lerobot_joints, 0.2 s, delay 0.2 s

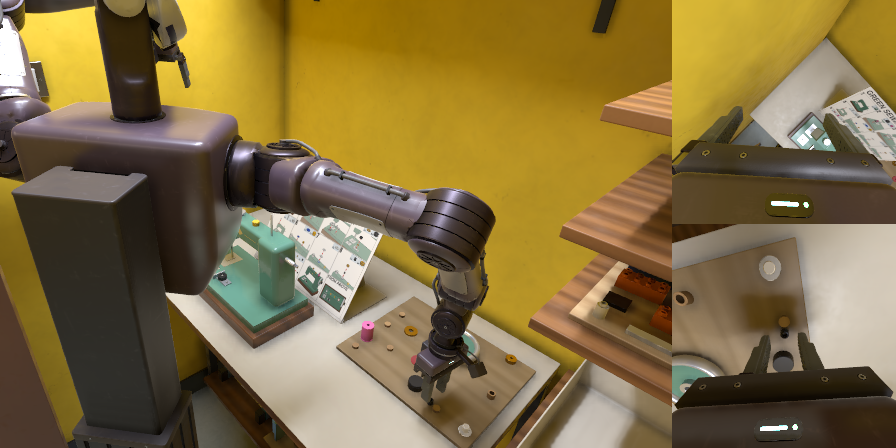R joints 79 125 -128 105 -43 -5 -156, 91 -556 53, 0 1 -100, -67 74 1, 37. L joints 147 27 -129 79 -74 34 137, 601 212 554, 39 -1 -92, -1 -100 0, 110. Torso joints 809. Base. Camera -601 -372 822, 87 7 -48, 10 -99 6
{"right_j1.pos": 79.2, "right_j2.pos": 124.9, "right_j3.pos": -128.1, "right_j4.pos": 105.0, "right_j5.pos": -43.1, "right_j6.pos": -4.7, "right_j7.pos": -156.2, "right_grip.pos": 33, "left_j1.pos": 146.7, "left_j2.pos": 26.9, "left_j3.pos": -128.8, "left_j4.pos": 79.1, "left_j5.pos": -73.9, "left_j6.pos": 33.5, "left_j7.pos": 136.6, "left_grip.pos": 100, "t1.pos": 808.9, "forward.pos": 0.0, "left.pos": 0.0, "turn_left.pos": 0.0}

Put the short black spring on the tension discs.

{"right_j1.pos": 77.6, "right_j2.pos": 124.1, "right_j3.pos": -127.9, "right_j4.pos": 105.2, "right_j5.pos": -41.7, "right_j6.pos": -4.4, "right_j7.pos": -155.4, "right_grip.pos": 33, "left_j1.pos": 146.8, "left_j2.pos": 26.8, "left_j3.pos": -128.8, "left_j4.pos": 79.0, "left_j5.pos": -74.1, "left_j6.pos": 33.7, "left_j7.pos": 136.5, "left_grip.pos": 100, "t1.pos": 807.6, "forward.pos": -0.1, "left.pos": -0.1, "turn_left.pos": 0.0}
